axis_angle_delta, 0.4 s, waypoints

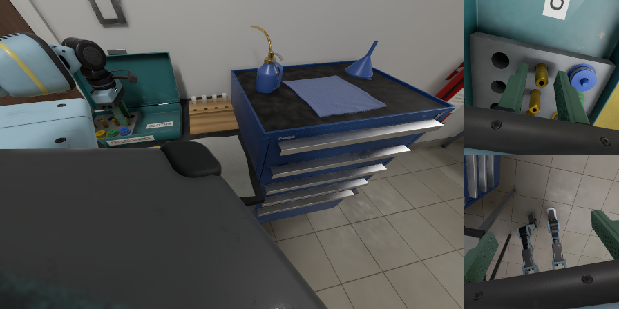R 499 -117 346, 1 0 -100, 0 -100 0, 110. L 133 684 51, 0 0 -100, -42 -91 0, 32. Base. Head 54 49. Camera 177 64 394, 38 54 -75, 81 -58 0

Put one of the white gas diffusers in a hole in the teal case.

right position: 0.0 0.0 0.0
left position: 0.4 -0.2 4.0; rotation: 0.24 -0.15 0.96 1.1
base: 0.0 0.0 0.0
